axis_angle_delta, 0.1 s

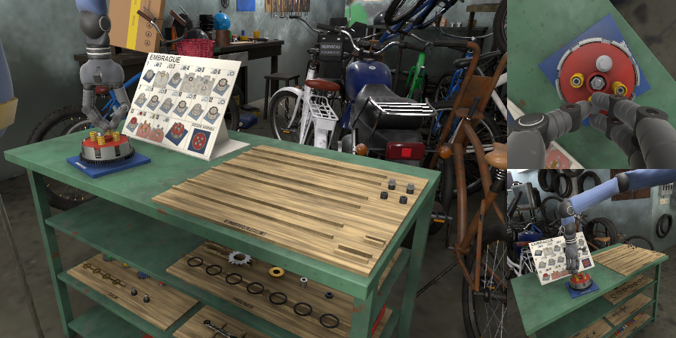R 775 158 108, 1 1 -100, -38 92 0, 0, tips 0 -12 176, 15 8 176, -15 8 176. Base. Camera -170 -511 403, 90 24 -37, 25 -97 0

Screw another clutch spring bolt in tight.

position: -0.2 -0.1 -0.8; rotation: 0.00 0.02 -1.00 25.5; thumb: 0.0 1.1 -0.5; index: 0.0 -1.2 -0.6; middle: 0.0 -0.1 0.0
base: 0.0 0.0 0.0
